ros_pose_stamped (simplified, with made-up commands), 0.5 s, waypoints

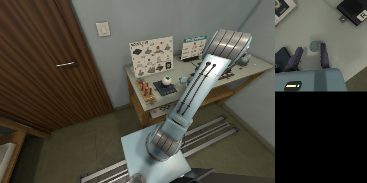R 400 -438 54, 66 -39 -64, -51 -86 0, 52. Base. Camera 11 159 602, 59 -22 -78, -35 -94 0
pose: {position: {x: 0.4003, y: -0.4385, z: 0.0539}, orientation: {x: 0.875, y: -0.239, z: 0.407, w: 0.109}}
gripper: {position: 0.0520}
base: {forward: 0.0000, left: 0.0000, turn_left: 0.000}

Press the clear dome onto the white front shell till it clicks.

pose: {position: {x: 0.4148, y: -0.4360, z: 0.0176}, orientation: {x: 0.875, y: -0.239, z: 0.407, w: 0.109}}
base: {forward: 0.0000, left: -0.0002, turn_left: 0.000}
